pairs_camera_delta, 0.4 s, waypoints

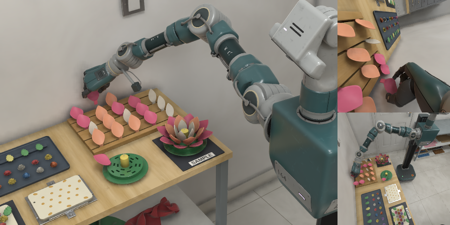R -266 -68 1767, -31 36 88, -84 33 -43, 27, tips 15 18 124, 15 75 125, 7 45 64, -10 42 57, -22 41 52. Base. Camera 1035, -5 -82 -57

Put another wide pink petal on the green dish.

position x=+6 y=-13 z=-30 rotation rx=+0.0 ry=+0.0 rz=+0.0 grip=-15 thumb thumb_x=+0 thumb_y=+8 thumb_z=-1 index index_x=+1 index_y=-7 index_z=-1 middle middle_x=+0 middle_y=+0 middle_z=+0 ring ring_x=+0 ring_y=+0 ring_z=+0 little little_x=+0 little_y=+0 little_z=+0 | base forward=+0 left=+0 turn_left=+0.0
